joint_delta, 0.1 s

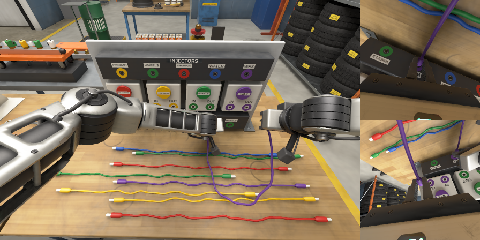R joints 102 67 -120 130 -139 64 -93, 448 -268 194, 61 -7 -79, 13 99 1, 13. L joints 75 -7 -115 61 -137 48 -79, 552 -110 58, 60 -18 -78, 2 98 -21, 13. Torso joints 481. Base. Head 0 46. Camera 118 0 555, 70 0 -72, 0 -100 0

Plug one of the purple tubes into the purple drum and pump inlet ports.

R500499500498501499499487 L498497499482496491495487
